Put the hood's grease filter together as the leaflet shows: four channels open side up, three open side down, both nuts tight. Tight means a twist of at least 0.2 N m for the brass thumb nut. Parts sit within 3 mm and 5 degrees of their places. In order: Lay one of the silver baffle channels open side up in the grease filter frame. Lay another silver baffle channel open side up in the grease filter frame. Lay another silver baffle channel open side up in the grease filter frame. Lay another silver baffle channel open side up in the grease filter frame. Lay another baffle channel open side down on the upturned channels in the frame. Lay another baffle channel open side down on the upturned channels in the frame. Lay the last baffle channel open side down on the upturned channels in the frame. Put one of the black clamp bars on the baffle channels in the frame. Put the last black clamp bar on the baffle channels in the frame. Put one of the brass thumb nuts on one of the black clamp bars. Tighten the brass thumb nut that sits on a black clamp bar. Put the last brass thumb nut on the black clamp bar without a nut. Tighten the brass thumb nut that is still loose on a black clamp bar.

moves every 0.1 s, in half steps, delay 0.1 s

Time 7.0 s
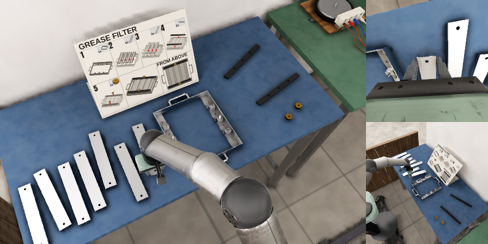C560 R485767360496600509407500463040e537662299

R492392525538500514500
R490396523536500515500
R490402521533500513500
R494424517525500510500
R495452511517500506500
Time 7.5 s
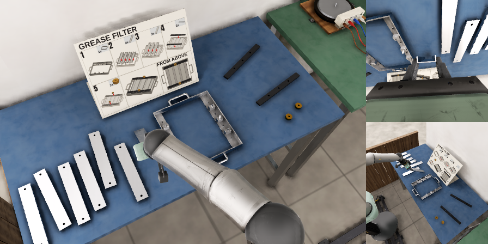C560 R482739366484590540407500463040e545648282

R499476506
hold
hold
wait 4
R500500502
hold
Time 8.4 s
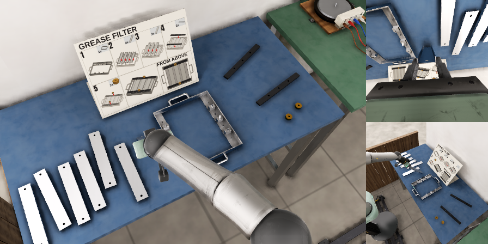C560 R482735367482588545407500463040e547646279

hold
hold
R500486500494500497497
R502470500485500493496
R506452495471500489508
R511444491458498484500
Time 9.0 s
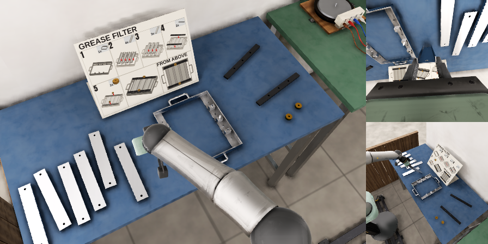C560 R482731367484590540407500463040e547646280

R522458482452494481500
R534482475450492479500
R541498470448494477500
R543504470447494475500
R543508472447492475500
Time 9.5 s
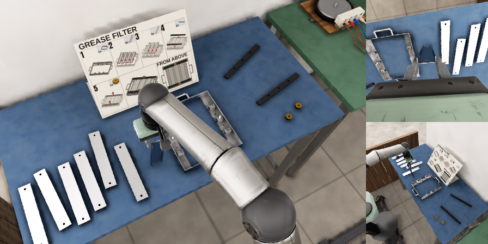C560 R489723362501600497409500459040e544654293

R536514480451492477500
R512534517468494483500
R481554550
R463566572506500503500
R458568581519500510500
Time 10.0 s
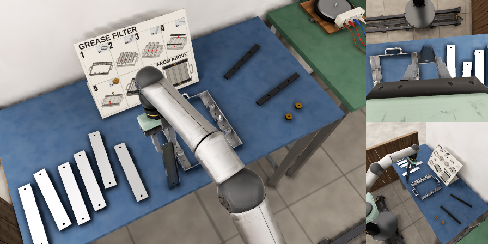C560 R494729363519592464411500453040e536675311

R457572579527500513500
R459580574530500515500
R464586566527500513500
R471592557521500512500
R476592545519500510500
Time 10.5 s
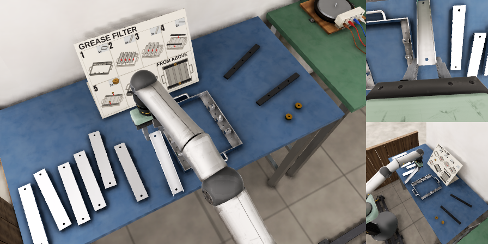C560 R484750383509598484411500454040e530692318

R483588534519500510500
R486580523517500508500
R492568517513500507500
R495548509509500505500
R500530504
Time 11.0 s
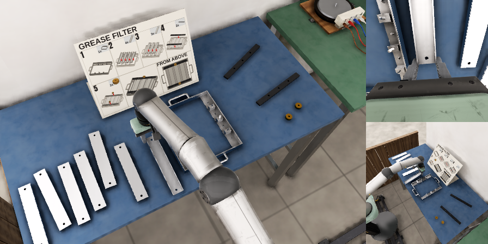C560 R479772392501600498412500453040e529696320

R500518502
R500516502502500500514
R498508500502500500509
hold
R500500500
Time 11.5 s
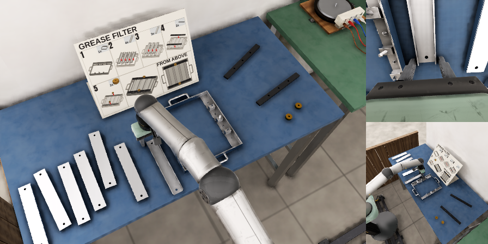C560 R479778392500600500411500454049e529697320

R502500498
R507500487
R514500475
R527498451
R539498428
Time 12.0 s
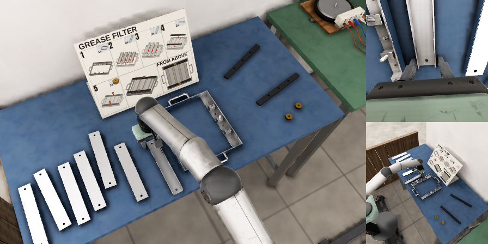C560 R481778389500600500411500454049e530692318

R544498415
R546498413
R546500415
R543500421
R531500443e524462476
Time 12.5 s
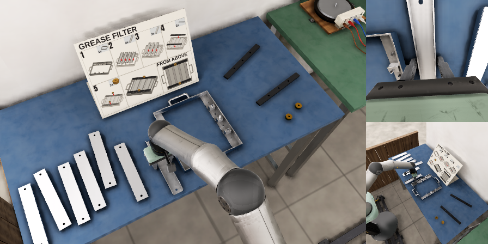C560 R492778367500600501411500454049e537669306

R519500464
R508500483
R501500494
hold
hold
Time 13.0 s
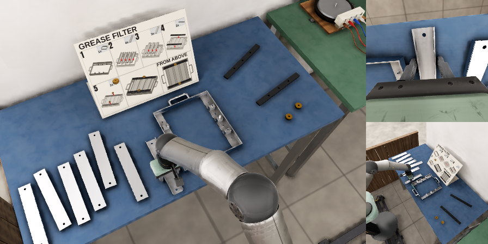C560 R497778358500600501411500454049e541663302

R500500500500500500460
R500500500500500500460
R500500500500500500460
hold
R500492500
R500476500500502500500
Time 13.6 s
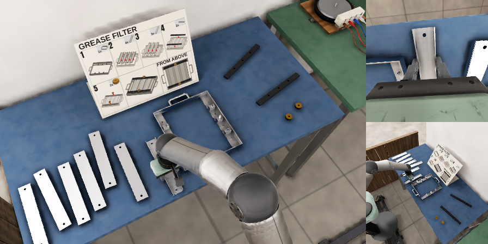C560 R497778358500600500411500454039e541663302

R501452506500508500500
R501426514498516502500
R502430538498534504500
R507456572498556504500
R507484596499570506500
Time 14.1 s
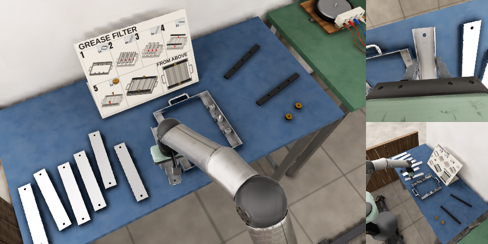C560 R498763364498600500404498472039e544659299

R508496606499576508500
R510500605501578508500
R511502607503576508500
R509500608507576507500
R510502605507576507500
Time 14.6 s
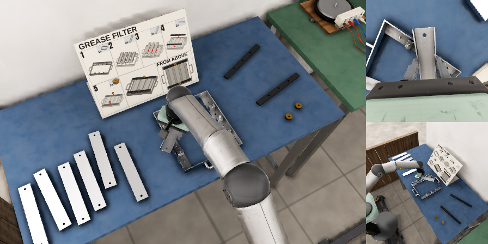C560 R500762393492600503410492543039e540673312

R510504600507572507500
R511508591507564505500
R507510570506550503500
R504510544504532502500
R502506524502516502500
